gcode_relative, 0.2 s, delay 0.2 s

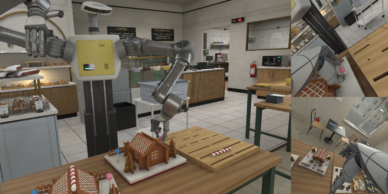R 604 -201 1322, 0 0 -100, 100 0 0, 104, tips 9 -10 133, 25 112 135, 7 113 135, -11 113 131. L 490 290 886, -6 -2 -100, 93 36 -6, 21, tips 14 -25 134, 17 -76 136, 7 -47 80, -11 -44 71. Base. Camera 1492 -14 1298, -96 22 -19, 23 97 -4

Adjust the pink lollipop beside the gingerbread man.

T2 G91 G1 X-0.4 Y0.0 Z-1.1 A0.0 B0.0 C0.0 S12.0
T2 M100 (thumb) 0.5 -1.5 0.0
T2 M100 (index) 0.2 3.6 0.0
